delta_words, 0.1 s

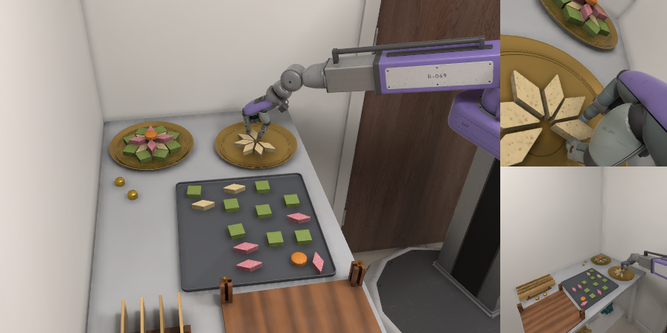R 28 909 1341, 0 100 0, -98 0 20, 3, tips 16 30 121, 15 65 123, 7 33 70, -8 29 64, -17 31 57. Camera 1753, 1 61 79, 100 -2 0

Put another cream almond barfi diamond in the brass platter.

R right 0 close 3t500502500i499499500m500500500r500500499l501500501
